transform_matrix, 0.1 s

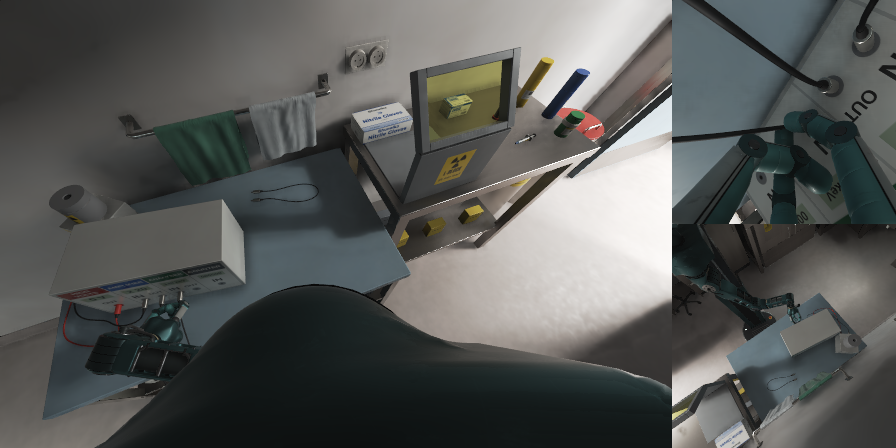R 353 387 56, 76 0 -65, 65 1 76, 15, tips 0 30 105, 8 4 152, -8 5 152. Base. Camera 93 -14 793, 50 -11 -86, -22 -98 0
matrix: -0.002 0.648 0.762 0.353 1.000 0.006 -0.002 0.387 -0.006 0.762 -0.648 0.056; gripper: 0.015; thumb: 0.000 0.030 0.105; index: 0.008 0.004 0.152; middle: -0.008 0.005 0.152
base: 0.000 0.000 0.000

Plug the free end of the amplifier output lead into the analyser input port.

matrix: 0.004 0.640 0.768 0.366 1.000 -0.003 -0.003 0.387 0.000 0.768 -0.640 0.058; thumb: 0.000 0.030 0.106; index: -0.008 -0.004 0.143; middle: 0.008 -0.004 0.143
base: 0.000 0.000 0.001
